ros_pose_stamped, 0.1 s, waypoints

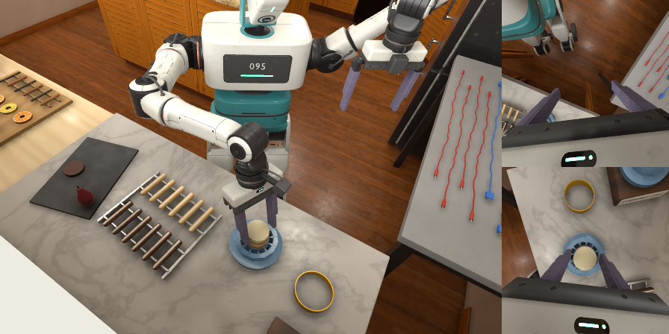R 606 -17 968, 21 13 -97, 54 -84 0, 70. L 338 283 1136, 0 0 -100, 0 100 0, 128. Base. Camera 936 -85 1618, -63 7 -77, 5 100 5
right_pose: {position: {x: 0.6056, y: -0.0173, z: 0.9685}, orientation: {x: -0.953, y: -0.277, z: -0.120, w: 0.033}}
right_gripper: {position: 0.0701}
left_pose: {position: {x: 0.3377, y: 0.2826, z: 1.1363}, orientation: {x: 0.000, y: 1.000, z: 0.000, w: 0.000}}
left_gripper: {position: 0.1280}
base: {forward: 0.0000, left: 0.0000, turn_left: 0.000}

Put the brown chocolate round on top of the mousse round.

right_pose: {position: {x: 0.6008, y: -0.0273, z: 0.9827}, orientation: {x: -0.953, y: -0.277, z: -0.116, w: 0.034}}
left_pose: {position: {x: 0.3379, y: 0.2827, z: 1.1363}, orientation: {x: 0.000, y: 1.000, z: 0.000, w: 0.000}}
base: {forward: -0.0002, left: 0.0001, turn_left: 0.000}
